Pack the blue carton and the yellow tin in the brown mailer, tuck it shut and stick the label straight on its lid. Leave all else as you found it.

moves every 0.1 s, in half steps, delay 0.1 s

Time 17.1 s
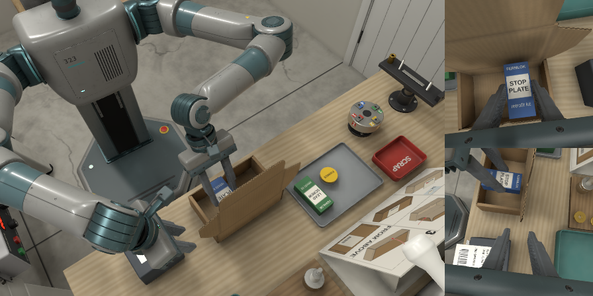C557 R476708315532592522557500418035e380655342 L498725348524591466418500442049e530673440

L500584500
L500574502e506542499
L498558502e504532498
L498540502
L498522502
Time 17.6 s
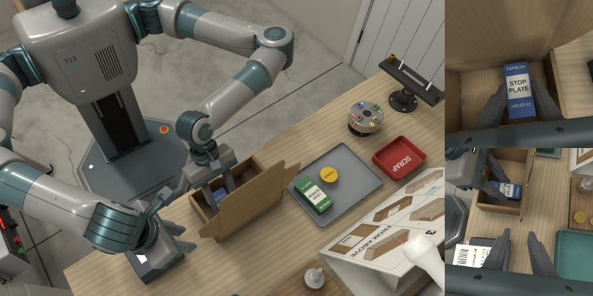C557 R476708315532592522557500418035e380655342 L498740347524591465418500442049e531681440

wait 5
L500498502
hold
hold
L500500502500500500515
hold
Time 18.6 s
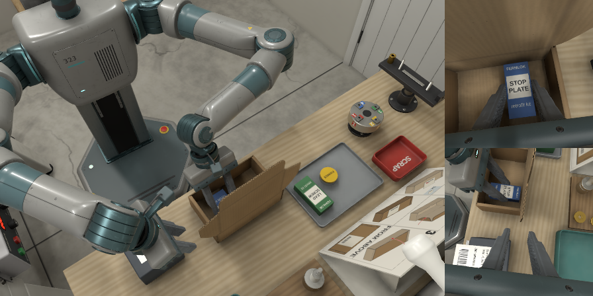C557 R476708315532592522557500418035e380654342 L498742348524591465418500442049e531683440

hold
hold
L498484504
L493462507
L493430511
L490404517
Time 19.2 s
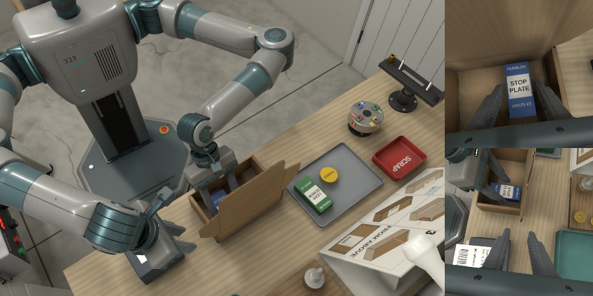C557 R476708315532592522557500418035e380654342 L498740348524591465418500442064e532682440

L505396533
L533406553
L564430570500498500500e535466580
L590454585500496500500e545482601
L602472590e548498611
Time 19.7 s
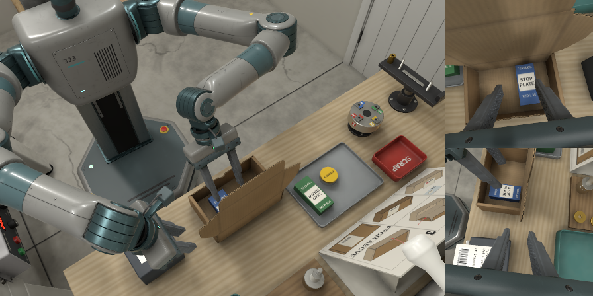C557 R476708315532592522557500418035e380655342 L500725353524591465418500442064e534674447

L608480594502496500500
L612484591502496500506
L617490583500494500500
L624498570500494500500
L631508556500494500500
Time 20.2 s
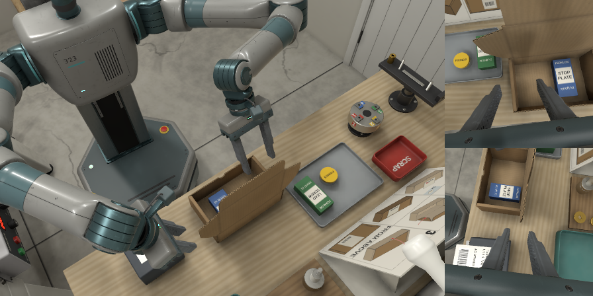C557 R476708315532592522557500418035e380655342 L523719372525591466420500440070e543674469

L637516539500494498500
L640520525500492498500e510520545
L640516507500492498500
L637508491500492498500
L622502479500494498500
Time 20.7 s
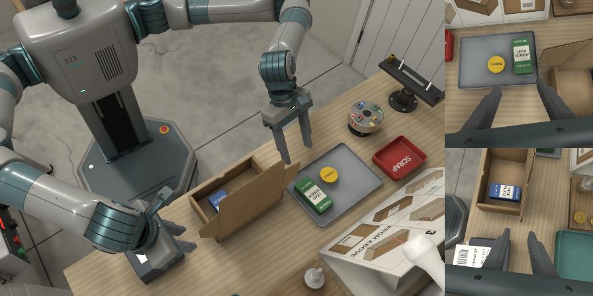C557 R476708315532592522557500418035e380655342 L550722379526591467423500437070e547679483

L601498475
L569496476
L538494485
hold
L502496498
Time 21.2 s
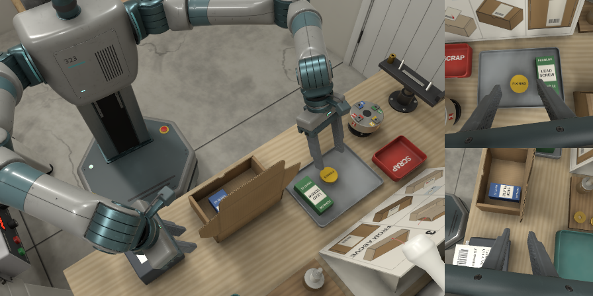C557 R476708315532592522557500418035e380655342 L569723375527591468424500435070e546680479

hold
L496498500500498500500
hold
hold
hold
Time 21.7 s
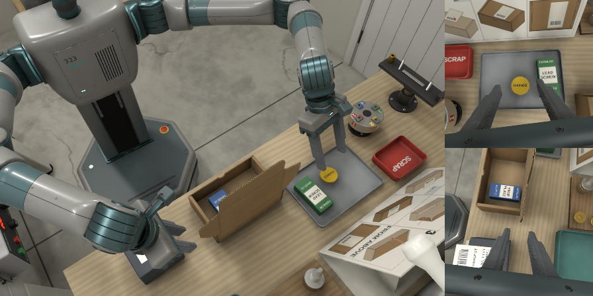C557 R476708315532592522557500418035e380655342 L569723374528591468425500434070e546680479

L500516496500500500493
L503538492
L507564487
L509578485498500498500
L507582489
L503576494
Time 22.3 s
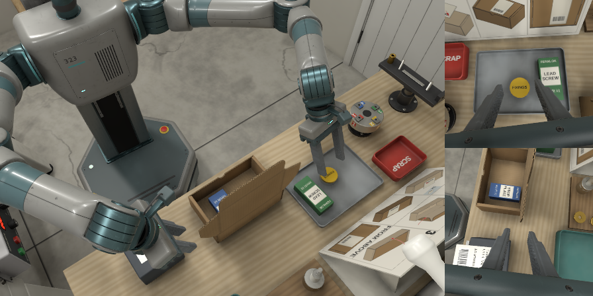C557 R476708315532592522557500418035e380655342 L570731373528591469425500434063e546684478

L500560498
L498544500
L498526500
hold
hold
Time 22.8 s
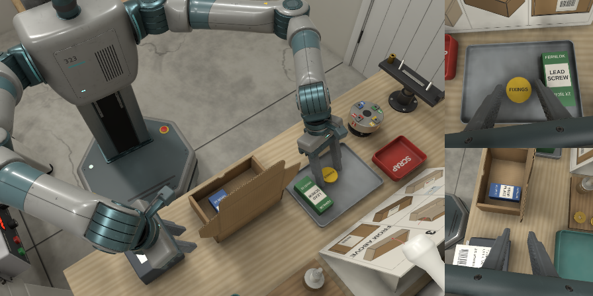C557 R476708315532592522557500418035e380655342 L571743372528590468425500434063e547689478

hold
L496496500500500500460
L496496500500500500460
L496496500500500500460
L498496502500500500490
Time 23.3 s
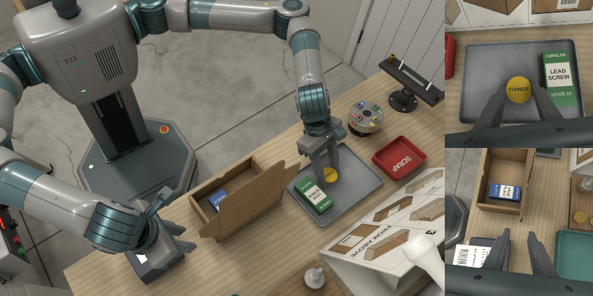C557 R476708315532592522557500418035e380655342 L571744372528590468425500434048e547690478

L498496502500500500490
L498496502500500500490
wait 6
L496496500e499494494
hold
hold
hold
hold
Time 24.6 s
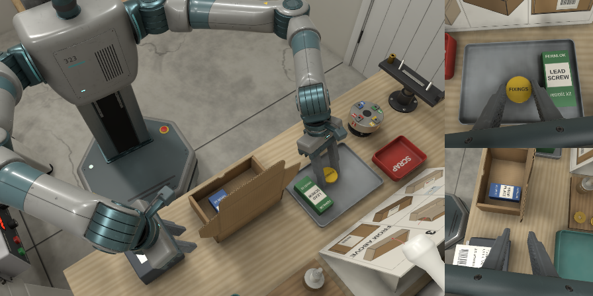C557 R476708315532592522557500418035e380655342 L571743372528591468425500434048e547689478

L496470502
L493442505
L489408507500502500500
L479392512
L454392518
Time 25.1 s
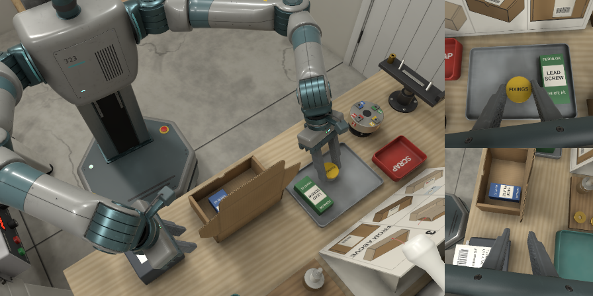C557 R476708315532592522557500418035e380655342 L571737372528590468425500434048e547686479

L423404525500504500500
L391432530
L367460528500504500500e497476506
L354480510502506500500e495480487
L350492488502508500500e490482457
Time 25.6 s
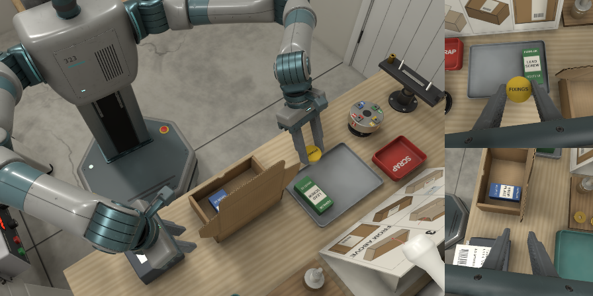C557 R476708315532592522557500418035e380655342 L554720377528590467423500436048e546679481

L353496458502510502500e484482430
L359500437502510502500
L365502423500510502500
L373504420500508500500
L390510429
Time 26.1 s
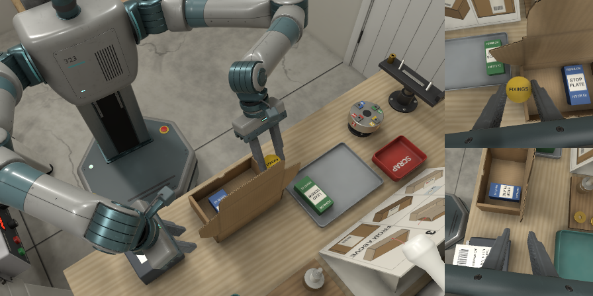C557 R476708315532592522557500418035e380655342 L529720369525591466420500440048e543675469

L415514444500504500500
L445512465
hold
hold
hold
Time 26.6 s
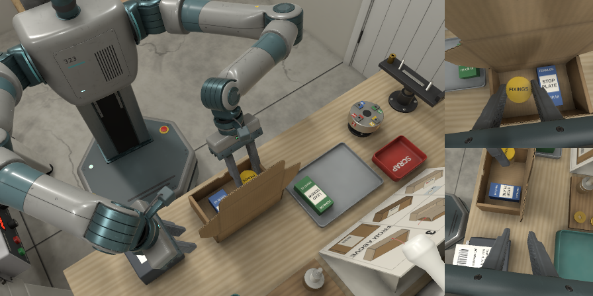C557 R476708315532592522557500418035e380655342 L513723359524591466418500442048e538675455

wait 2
L500520500
L502542498
L502570498e506538499
L502584498e506544499
L500584498498500500500e506542501
